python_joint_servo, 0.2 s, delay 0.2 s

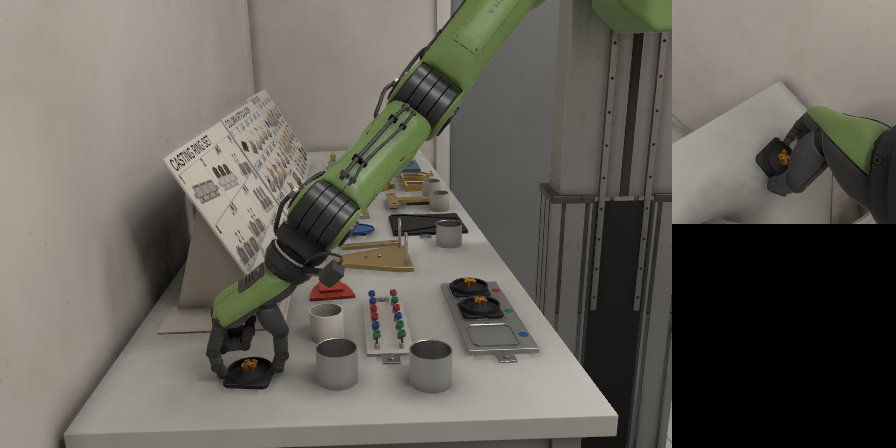R joints 15 38 50 -59 65, 416 -609 16, -13 -3 -99, 25 -97 0, 36, tips 15 11 125, 15 81 126, 6 44 73, -10 40 65. Torso joints 874. Base. Camera 1091 -408 406, -95 -11 -28, -11 99 -4
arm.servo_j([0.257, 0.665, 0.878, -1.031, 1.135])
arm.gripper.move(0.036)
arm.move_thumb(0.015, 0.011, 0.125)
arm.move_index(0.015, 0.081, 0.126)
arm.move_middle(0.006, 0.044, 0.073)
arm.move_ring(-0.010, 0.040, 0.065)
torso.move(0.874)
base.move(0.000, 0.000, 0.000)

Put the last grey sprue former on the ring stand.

arm.servo_j([0.280, 0.686, 0.956, -1.228, 1.246])
arm.gripper.move(0.019)
arm.move_thumb(0.016, 0.023, 0.123)
arm.move_index(0.016, 0.070, 0.125)
arm.move_middle(0.006, 0.044, 0.069)
arm.move_ring(-0.010, 0.040, 0.060)
